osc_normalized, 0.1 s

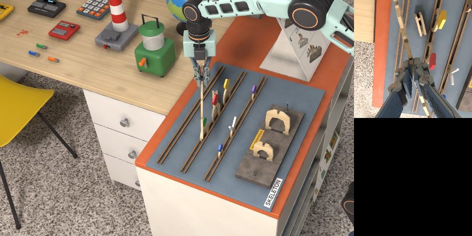R 672 -30 167, 1 0 -100, -91 -41 -1, 5. Base. Camera 106 1025 1277, 37 -58 -73, -88 -46 -9

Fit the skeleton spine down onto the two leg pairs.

[-0.039, 0.008, 0.014, 0.000, 0.002, 0.112, 1.00, 0.000, 0.000, 0.000]
